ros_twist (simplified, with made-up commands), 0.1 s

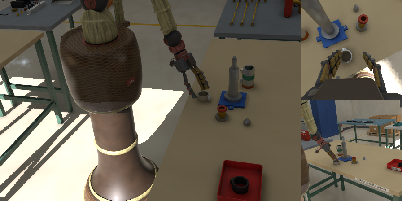R 459 193 65, 50 1 -86, 2 -100 0, 78. Base. Camera 1309 -980 978, -59 59 -55, 74 66 -9

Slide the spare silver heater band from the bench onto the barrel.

twist: {linear: {x: -0.009, y: 0.069, z: -0.054}, angular: {x: -0.01, y: 0.00, z: 0.04}}
gripper: {position: 0.078}
cmd_vel: {linear: {x: 0.000, y: 0.000}, angular: {z: 0.00}}
